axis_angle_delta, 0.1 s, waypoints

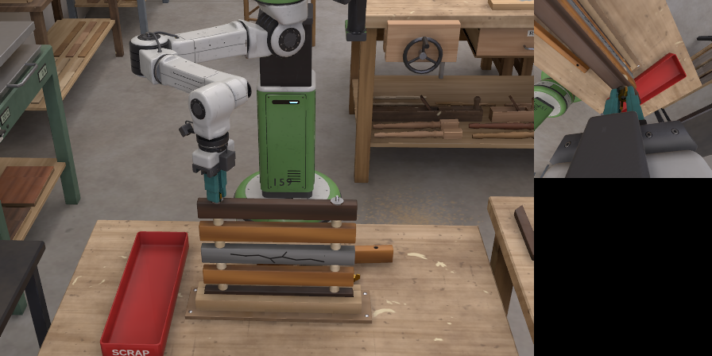R 831 -125 1070, 0 0 -100, 87 -49 0, 16. Base. Camera 2206 86 1967, -85 -6 -53, -6 100 -2

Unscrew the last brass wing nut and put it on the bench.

position: 0.0 -0.1 0.0; rotation: 0.00 0.00 1.00 37.6; gripper: 0.0
base: 0.0 -0.1 0.0
